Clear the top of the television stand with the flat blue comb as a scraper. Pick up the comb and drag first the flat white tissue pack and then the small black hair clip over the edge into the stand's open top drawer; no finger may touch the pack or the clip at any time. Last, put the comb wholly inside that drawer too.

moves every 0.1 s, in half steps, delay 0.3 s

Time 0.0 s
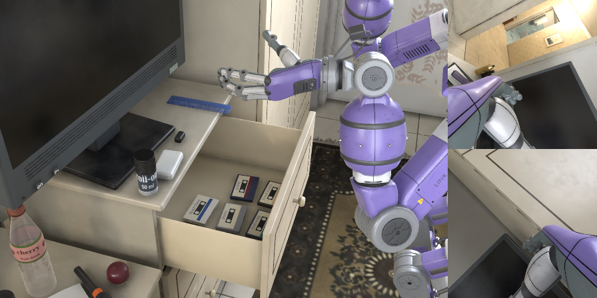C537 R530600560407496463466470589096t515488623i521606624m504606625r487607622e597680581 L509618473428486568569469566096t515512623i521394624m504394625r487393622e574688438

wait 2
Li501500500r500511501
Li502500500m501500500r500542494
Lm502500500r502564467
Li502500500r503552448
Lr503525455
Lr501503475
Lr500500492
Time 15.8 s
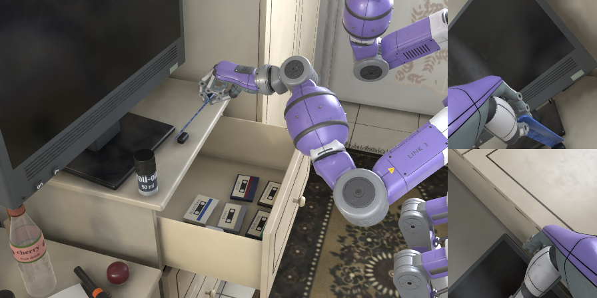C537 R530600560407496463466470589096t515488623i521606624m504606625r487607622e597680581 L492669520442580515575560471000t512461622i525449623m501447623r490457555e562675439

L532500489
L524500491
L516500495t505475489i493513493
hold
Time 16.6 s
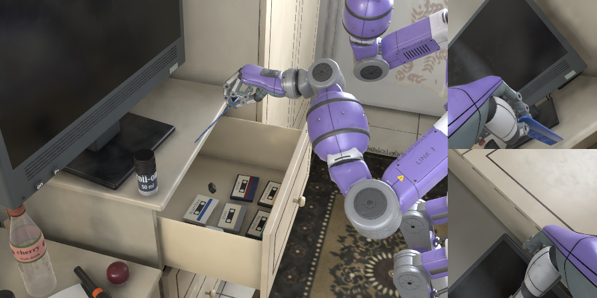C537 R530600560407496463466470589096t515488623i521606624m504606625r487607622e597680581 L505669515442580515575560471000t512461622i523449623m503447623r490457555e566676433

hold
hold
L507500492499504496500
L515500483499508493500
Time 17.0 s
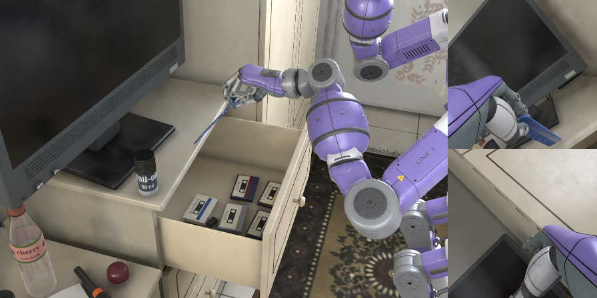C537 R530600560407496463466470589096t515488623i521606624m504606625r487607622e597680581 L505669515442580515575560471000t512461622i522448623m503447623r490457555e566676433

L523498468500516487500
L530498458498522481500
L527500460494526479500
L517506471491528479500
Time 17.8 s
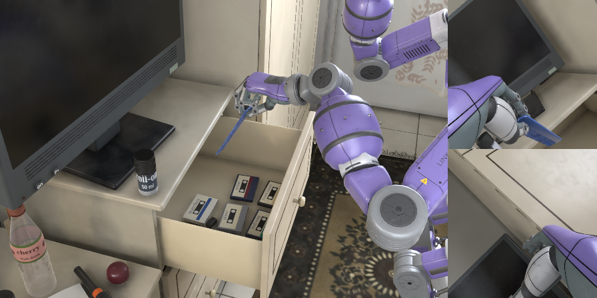C537 R530600560407496463466470589096t515488623i521606624m504606625r487607622e597680581 L512670506461589521575545452000t512461622i522448623m503447623r490457555e570665416

L481524508482528484500
L481524508482526484500
L482524509480526485500
L483524508482528487500
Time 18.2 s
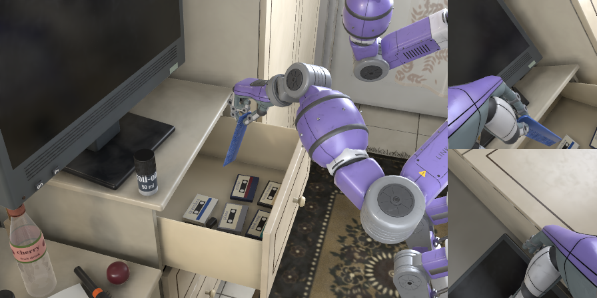C537 R530600560407496463466470589096t515488623i521606624m504606625r487607622e597680581 L510675506477596515569527433000t512461622i522448623m503447623r490457555e567660418

L481524508480528485500
L481524508480526485500
L483526508480526485500
L486530508482528487500
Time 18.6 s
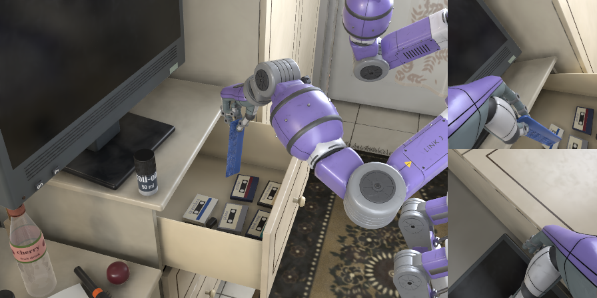C537 R530600560407496463466470589096t515488623i521606624m504606625r487607622e597680581 L506680508490599505555509417000t512461622i522448623m503447623r490457555e561659425

L496538508480528488500
L506548508478528492500
L517560505478528495500t507475489m502514492
L524568504478526498500e496508521
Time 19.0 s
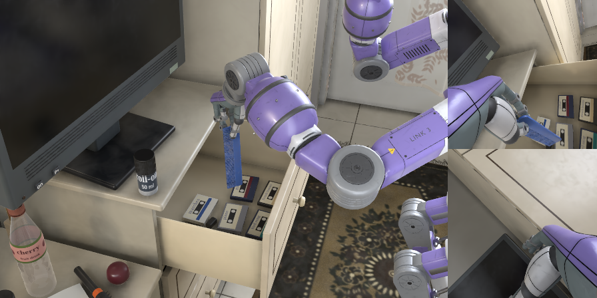C537 R530600560407496463466470589096t515488623i521606624m504606625r487607622e597680581 L503686509501600491537491407000t512461622i522448623m503447623r490457555e554658436

L528572503478528498500m501512493
L527568504478528498500t505475489m499507496
L527570504478524498500
L522566505483520498500i498514493m501512493
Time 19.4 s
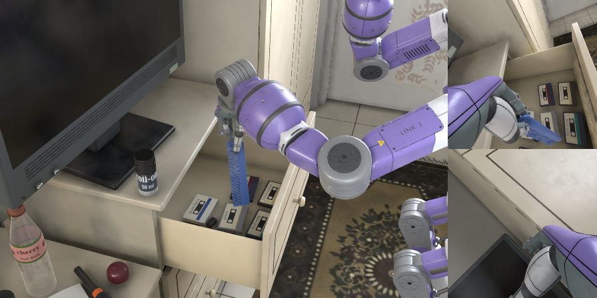C537 R530600560407496463466470589096t515488623i521606624m504606625r487607622e597680581 L507699509503597474516474405000t514461623i522448623m507447623r490457555e552659443

L516558507489516499500m499511494
L509550511493508501500t505476489i496515493m499510495
L505540519497502500500i494515491m499511494
L504536530
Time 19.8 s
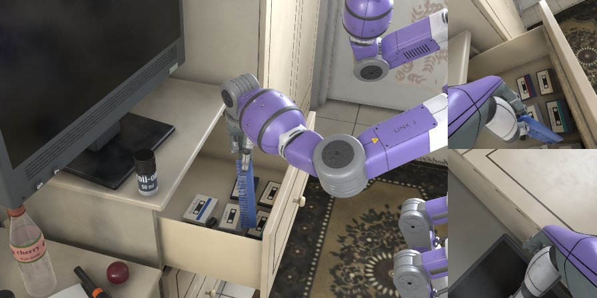C537 R530600560407496463466470589096t515488623i521606624m504606625r487607622e597680581 L512714510499591459497459409000t513460623i523449623m507446624r490457555e552663449

L503532539497500500500t506475488m498510494
L503530542i498511494m498510495
L503534542498500501500t509475488i499510495
L503540539498500501500
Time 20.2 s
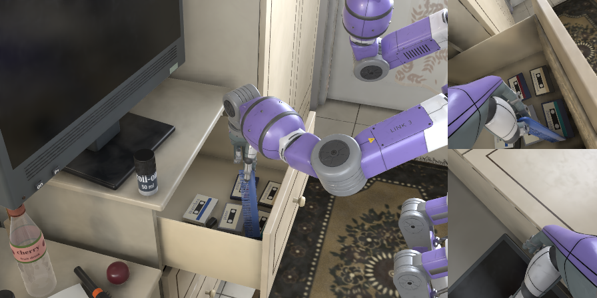C537 R530600560407496463466470589096t515488623i521606624m504606625r487607622e597680581 L513723514497590456494456410000t512461623i522450622m508446624r490457555e553667455

L503542536497500503500t508477489m498512493
L503538533t508481492i500512495m498510494
L501534527t507488496i501509497m498507496
L501526520500500500500t505493498i500506498m498505497
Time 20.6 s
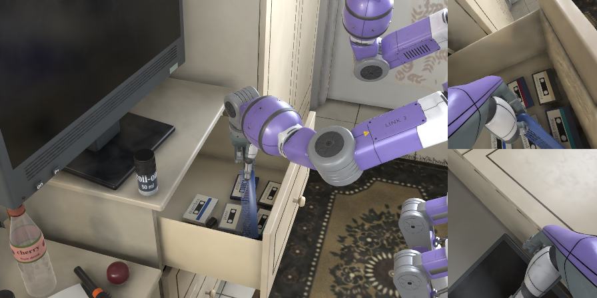C537 R530600560407496463466470589096t515488623i521606624m504606625r487607622e597680581 L514731523497589454494454411000t512459622i520448623m508445624r490457555e553669465

L501522514t501498499i499503499m500502499
L502520512t499500500i498501499m501501500
L500520510t500501500i499500499m501500500
L500522510
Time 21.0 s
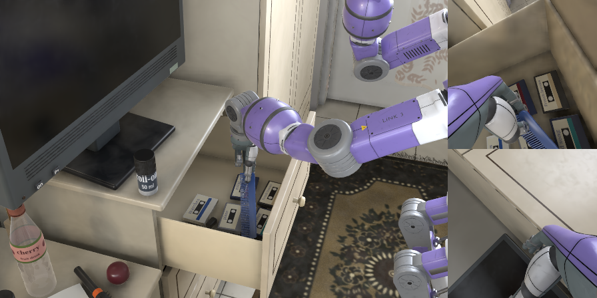C537 R530600560407496463466470589096t515488623i521606624m504606625r487607622e597680581 L514738529497588453494453412000t513460622i522446624m507444625r490457555e555671473

L501524507500500500500t501501500i499500500m500500499
L499528506t501502500i499498500m500498499
L500530503498500501500t502508501i500491501m500492499r500502504
L500530503t503506501i501494500m499495499r500501505
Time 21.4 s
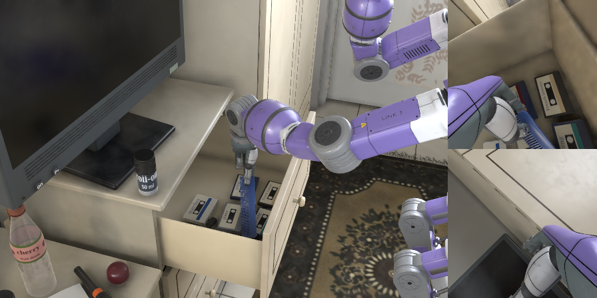C537 R530600560407496463466470589096t515488623i521606624m504606625r487607622e597680581 L514743531497588453494453412003t512461622i521444624m508442626r490457555e556672478

L500522503t503511502i501492501m499495500r500501505
L501514502t501505501i501496500r500501506
Li502497501r500501505
L500502500i502499500m499499500r500501504
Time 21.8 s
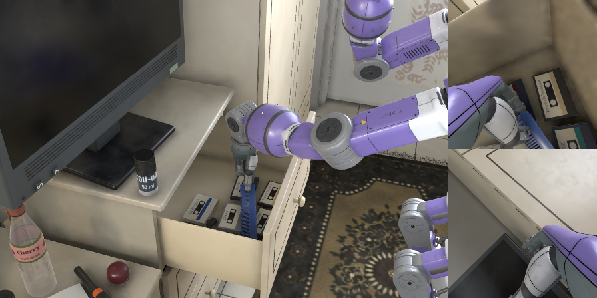C537 R530600560407496463466470589096t515488623i521606624m504606625r487607622e597680581 L514749532497587452494452413016t514468623i521438625m508436625r490458558e558673482

hold
Li501500500r500500501
L500500503t500501500i501499500m500499500r500500501
L501498507
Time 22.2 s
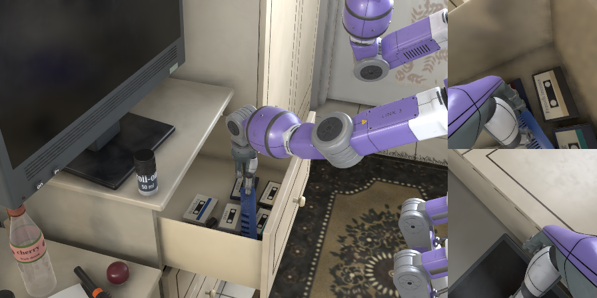C537 R530600560407496463466470589096t515488623i521606624m504606625r487607622e597680581 L514751532497588452494452413024t515473624i523434625m507434625r490459565e559674483

L502496512t500503500i500497500m500497500
L501488514502500499500m500498500
L500476516506496501500t500503500i500497500m500497500
L498454510514492502500t500504500i500496500m500496500e482494453
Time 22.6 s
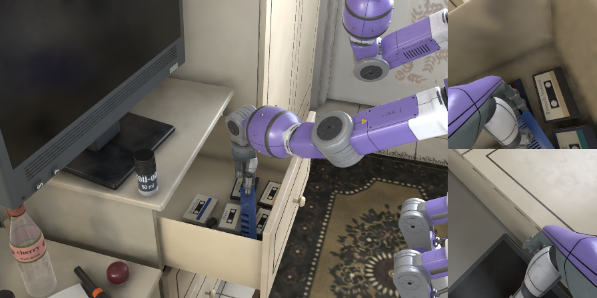C537 R530600560407496463466470589096t515488623i521606624m504606625r487607622e597680581 L514751533497588452494452413025t515473624i524433625m506433625r490460566e559674484

L497430497521488501500i500497500m500497500
L497412484528484500500t501506500i500494500m500494500
L498404478531480501500t501503500i500498500m500498500
L499404480531480501500t500507500i500493500m500493500
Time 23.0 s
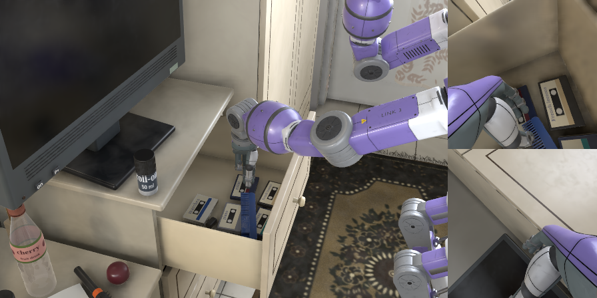C537 R530600560407496463466470589096t515488623i521606624m504606625r487607622e597680581 L515745536498590456497456410032t514477624i524430625m506429625r490460566e557673481

L499408483531480501500t500503500i500498500m500498500
L500414487529478505500t500507500i500493500m500493500
L501420492527476509500t500502500i500498500m500498500
L501424494527476509500t500507500i500493500m500493500e509494444
